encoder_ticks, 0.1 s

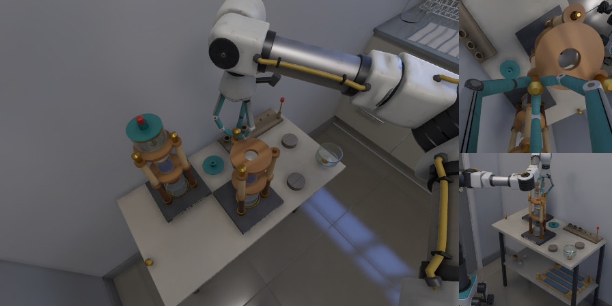R joints 81 108 -71 107 97 -96 -82, 299 -673 355, 3 3 -100, 13 99 4, 12, tips 0 -12 198, 11 7 198, -10 7 198. Torso joints 421. Base. Camera 188 -298 835, 19 -53 -83, -96 -28 -4
2968,3276,1241,3270,3154,950,1116,12,0,-12,198,11,7,198,-10,7,198,421,0,0,2048

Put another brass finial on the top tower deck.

2964,3279,1232,3273,3152,963,1115,0,0,1,193,-8,-4,190,8,-3,190,421,0,0,2048
